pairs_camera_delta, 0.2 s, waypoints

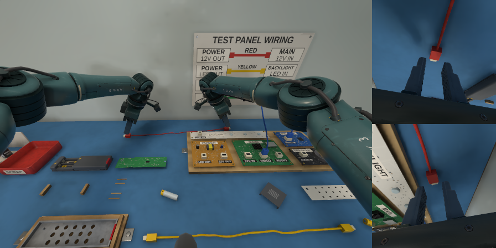R 183 -8 615, 46 69 55, -12 -57 82, 26. L -247 20 573, -44 77 46, 12 56 -82, 26. Base. Head 0 34. Camera 1183, 0 -83 -56

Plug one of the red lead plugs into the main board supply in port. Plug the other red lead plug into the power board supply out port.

R: position x=+0 y=+13 z=+9 rotation rx=+0.1 ry=-0.1 rz=-0.1 | L: position x=+0 y=+13 z=+9 rotation rx=+0.1 ry=+0.0 rz=+0.1 | base forward=+0 left=+0 turn_left=+0.0
